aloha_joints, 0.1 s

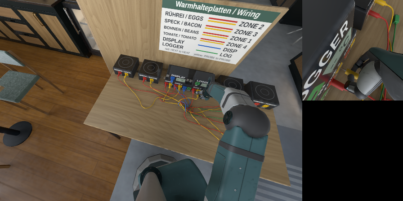R joints -56 60 75 29 100, 413 577 827, -31 60 -74, 67 -41 -62, 2, tips 18 35 107, 18 57 108, 6 45 63. Torso joints 646. Base. Head 75 62. Camera -43 236 1579, 12 45 -88, 96 -26 0
[-0.976, 1.039, 1.314, 0.504, 1.744, 0.02, 0.018, 0.035, 0.107, 0.018, 0.057, 0.108, 0.006, 0.045, 0.063, 0.646, 0.000, 0.000, 0.000, 1.305, 1.082]

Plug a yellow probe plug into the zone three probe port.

[-0.977, 1.054, 1.283, 0.518, 1.745, 0.01, 0.019, 0.044, 0.102, 0.020, 0.048, 0.103, 0.006, 0.045, 0.062, 0.646, 0.000, 0.000, 0.000, 1.305, 1.082]
